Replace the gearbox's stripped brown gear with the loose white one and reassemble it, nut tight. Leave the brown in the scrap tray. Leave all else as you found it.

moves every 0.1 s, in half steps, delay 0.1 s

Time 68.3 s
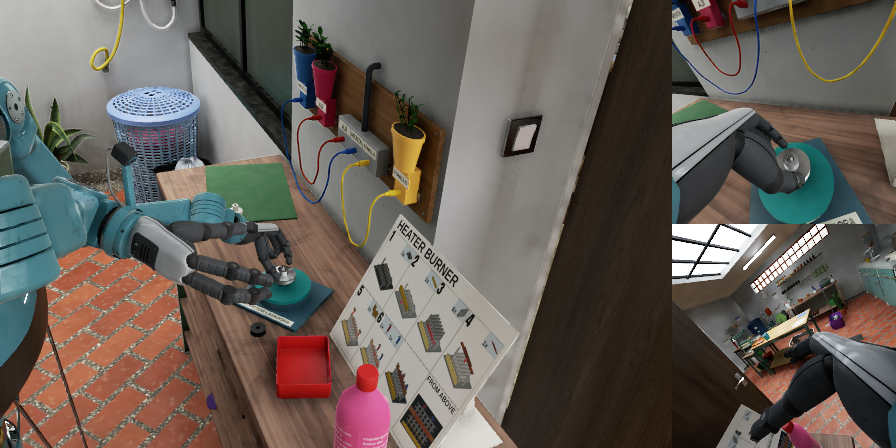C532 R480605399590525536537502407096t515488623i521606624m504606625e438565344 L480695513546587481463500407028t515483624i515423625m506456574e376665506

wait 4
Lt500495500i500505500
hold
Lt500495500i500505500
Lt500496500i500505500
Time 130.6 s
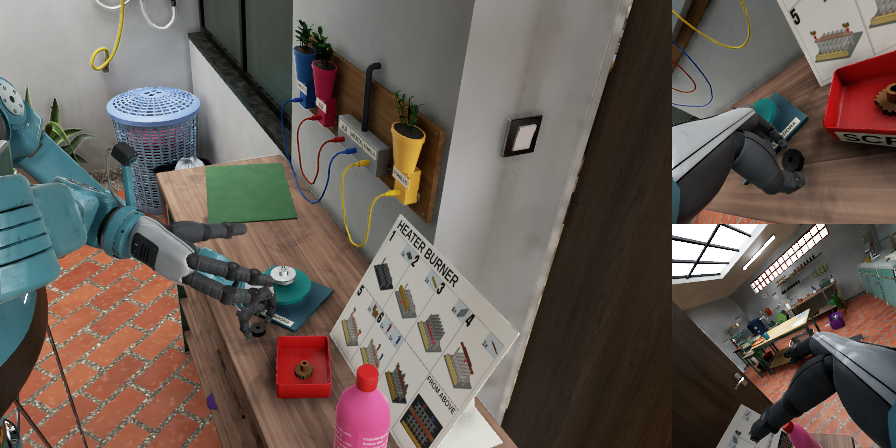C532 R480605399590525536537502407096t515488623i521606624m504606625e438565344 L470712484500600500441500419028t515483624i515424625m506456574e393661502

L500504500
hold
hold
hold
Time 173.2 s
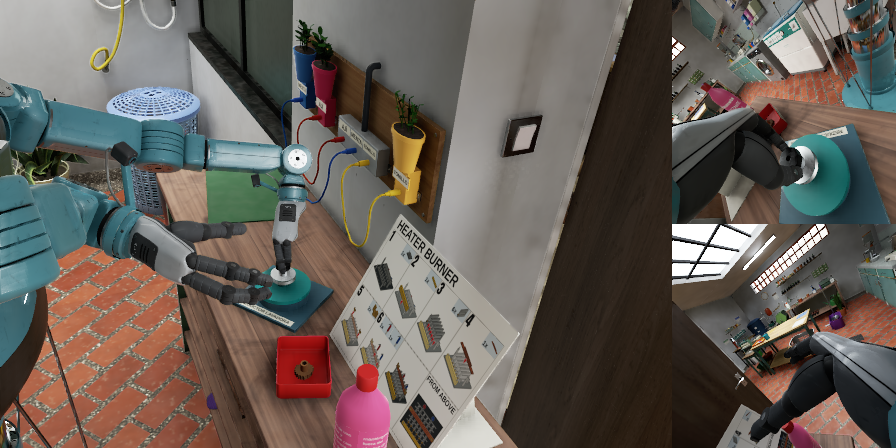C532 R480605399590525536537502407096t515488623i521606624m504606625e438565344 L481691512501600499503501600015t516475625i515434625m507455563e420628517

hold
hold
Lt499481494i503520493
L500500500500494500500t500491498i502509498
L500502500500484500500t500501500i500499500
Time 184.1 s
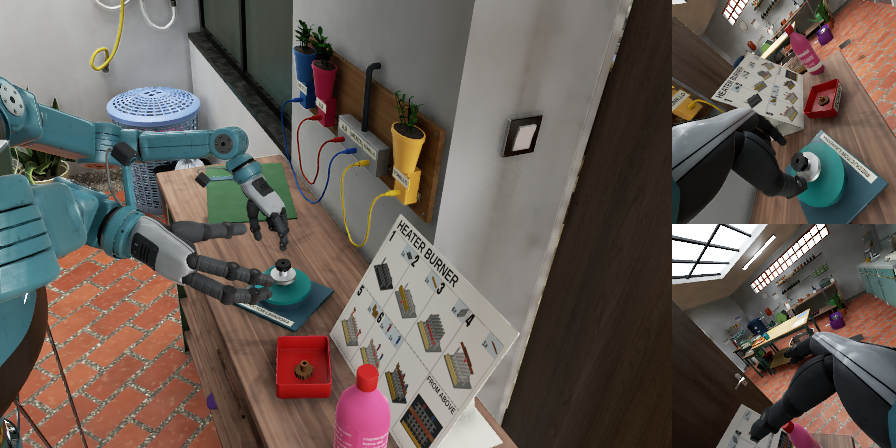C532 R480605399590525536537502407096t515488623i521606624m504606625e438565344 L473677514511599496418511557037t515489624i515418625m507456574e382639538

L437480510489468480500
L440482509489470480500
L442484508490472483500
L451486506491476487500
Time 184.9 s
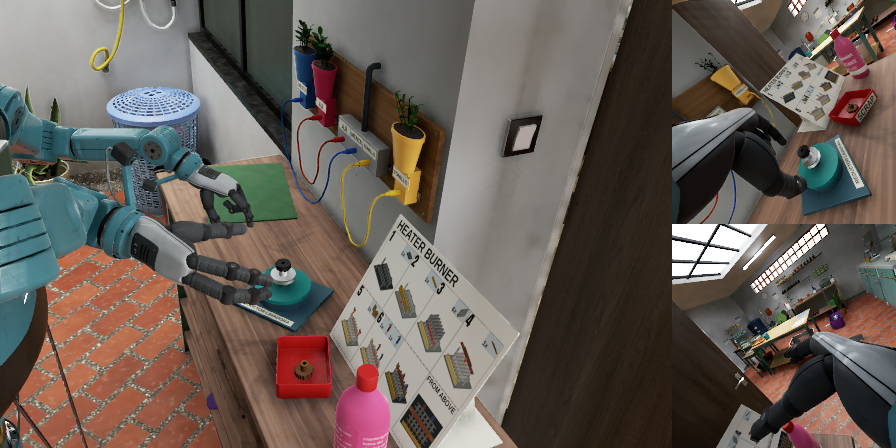C532 R480605399590525536537502407096t515488623i521606624m504606625e438565344 L455670517533594492409534524037t515489624i515418625m507456574e347639539

hold
hold
hold
hold
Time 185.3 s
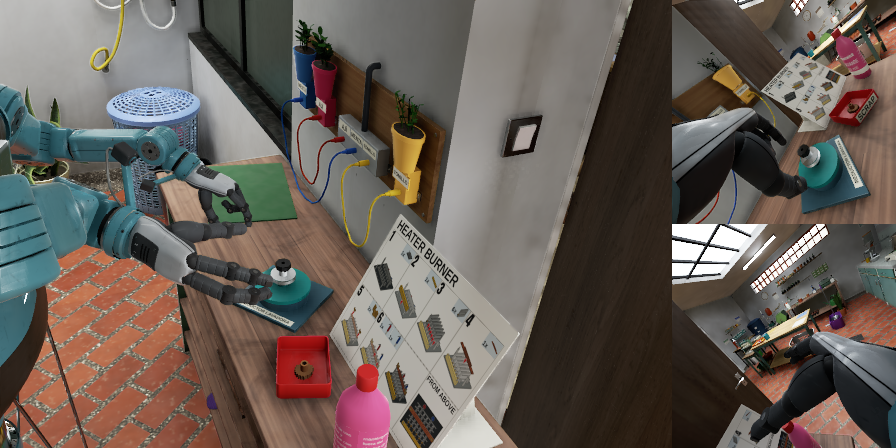C532 R480605399590525536537502407096t515488623i521606624m504606625e438565344 L454670517533594492409534523037t515489624i515418625m507456574e346639538

hold
hold
hold
hold
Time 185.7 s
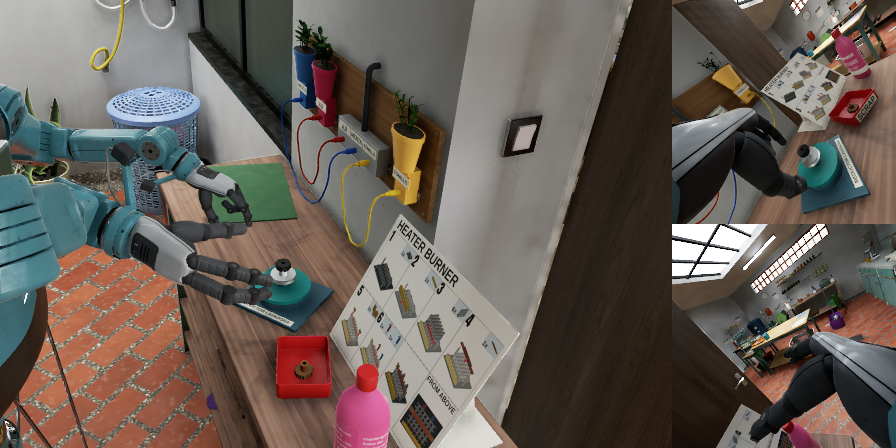C532 R480605399590525536537502407096t515488623i521606624m504606625e438565344 L454670517533594492409534523037t515489624i515418625m507456574e346639538

hold
hold
hold
hold
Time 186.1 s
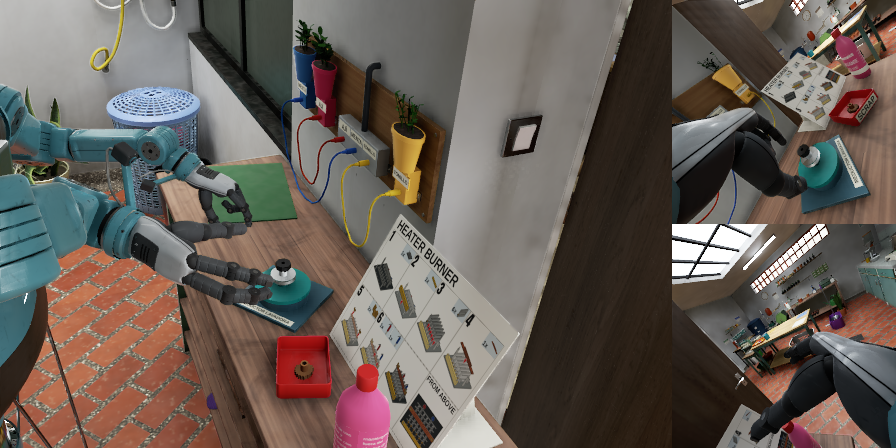C532 R480605399590525536537502407096t515488623i521606624m504606625e438565344 L454670517533594492409534523037t515489624i515418625m507456574e346639538

done
